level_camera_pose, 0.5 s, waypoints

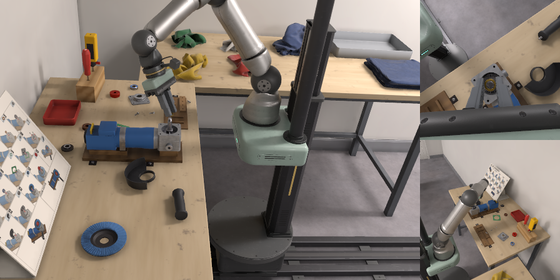R -70 683 1182, 39 90 -19, -44 0 -90, 19. Camera 847, 5 55 83, 100 -8 0
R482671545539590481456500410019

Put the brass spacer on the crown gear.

R482674546539590480456499410000
